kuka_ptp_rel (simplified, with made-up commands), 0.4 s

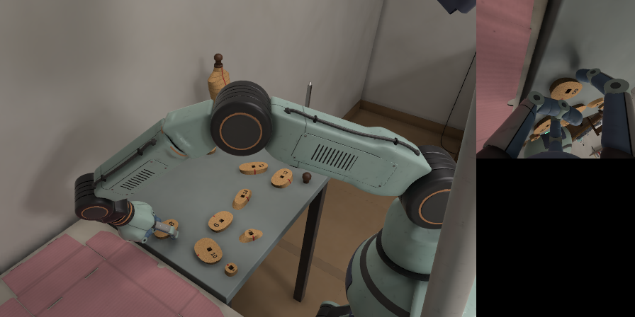R joints -26 56 65 -27 74 144, 518 165 829, -13 -48 -87, -22 -84 50, 60, tips 0 28 102, 38 21 147, -37 21 147. Torso joints 261. Base. Camera 37 634 1576, 37 -70 -61, -88 -48 1

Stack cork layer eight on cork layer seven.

PTP_REL {A1 0.03, A2 0.14, A3 -0.17, A4 -0.01, A5 0.02, A6 -0.04}
GRIP(53.5)
SET_index({index_x -4.7, index_y -2.4, index_z 0.9})
SET_middle({middle_x 4.5, middle_y -2.6, middle_z 1.6})
